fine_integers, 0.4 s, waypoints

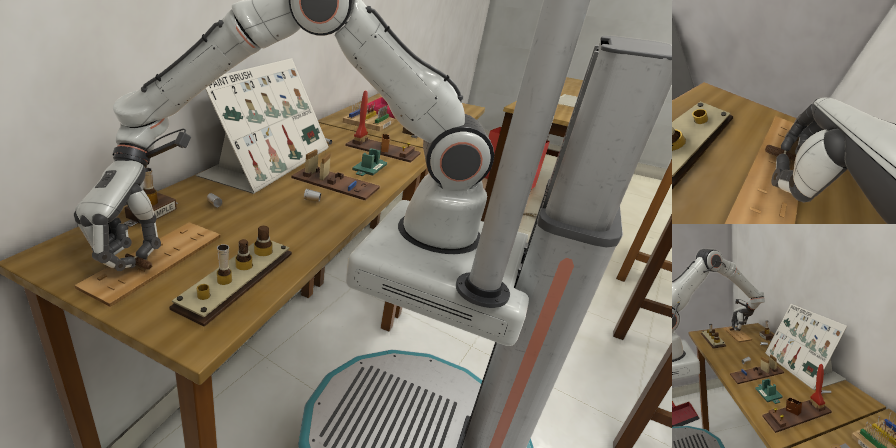R 537 361 15, -31 2 -95, 5 100 1, 0, tips 24 50 154, 26 79 156, 9 62 98, -14 57 88, -30 57 79. Base. Camera -88 844 535, 36 -79 -49, -89 -45 8
53676,36135,1460,-675,-28214,-206,0,2435,5031,15438,2594,7937,15627,925,6185,9806,-1383,5687,8801,-2976,5657,7918,0,0,0

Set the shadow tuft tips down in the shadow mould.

51085,38771,3011,-3410,-30127,-218,38,2536,5321,15260,2611,7746,15584,931,6285,9281,-1421,5816,8329,-3002,5810,7527,-8,5,-1
